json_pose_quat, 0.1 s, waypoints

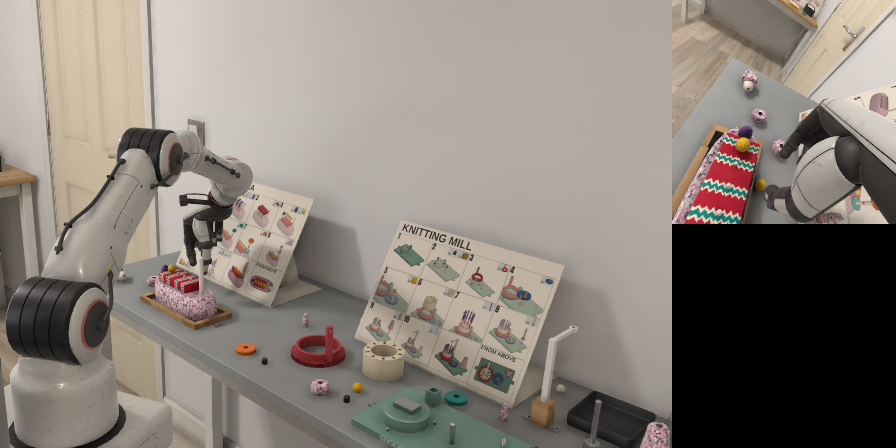R 797 248 917, -4 2 -100, 56 83 0, 27, tips 21 33 176, 22 100 178, 9 62 105, -14 57 94, -31 55 85. Base. Camera -669 -732 1552, 89 36 -29, 39 -92 3
{"arm": {"position": [0.797, 0.248, 0.917], "rotation": [0.021, -0.293, -0.956, -0.006], "gripper": 0.027, "thumb": [0.021, 0.033, 0.176], "index": [0.022, 0.100, 0.178], "middle": [0.009, 0.062, 0.105], "ring": [-0.014, 0.057, 0.094], "little": [-0.031, 0.055, 0.085]}, "base": [0.000, 0.000, 0.000]}

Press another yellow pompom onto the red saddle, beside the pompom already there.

{"arm": {"position": [0.797, 0.248, 0.873], "rotation": [0.007, -0.210, -0.978, -0.003], "gripper": 0.026, "index": [0.021, 0.100, 0.178], "middle": [0.009, 0.062, 0.104], "little": [-0.030, 0.055, 0.085]}}
